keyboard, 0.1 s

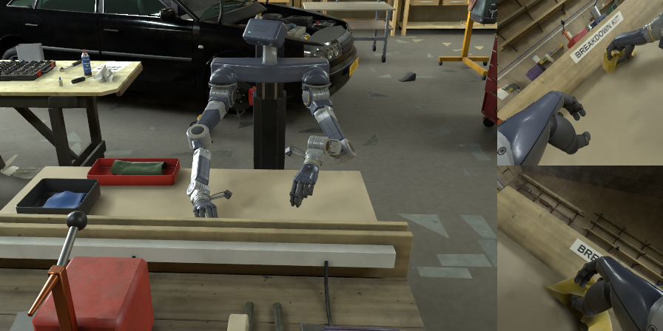R -125 888 1364, 18 62 -77, 14 -79 -60, 23, tips 15 28 124, 23 66 126, 6 66 125, -10 40 66, -21 39 59. L 165 856 1510, -14 94 -31, 39 34 86, 30, tips 15 -24 124, 24 -69 125, 6 -69 125, -10 -40 66, -22 -39 60. Base. Camera 1744, 0 43 90, 100 1 0

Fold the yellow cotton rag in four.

R> f1 w1 x8 thumb 0 2 0 index 0 -2 0 middle 0 -2 0 L> x1
